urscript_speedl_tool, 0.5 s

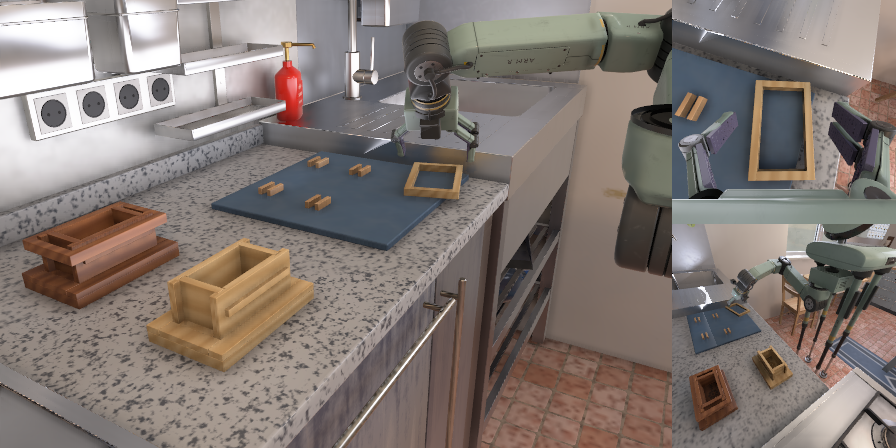R 178 302 1015, 19 78 60, 97 -6 -23, 111. Base. Camera 375, -1 40 92, 100 1 0

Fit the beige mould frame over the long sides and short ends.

speedl(in_tool([-0.036, -0.003, 0.041, -0.01, 0.00, 0.01]), a=5)
rq_move(19)
set_base([0.000, 0.000, 0.000])
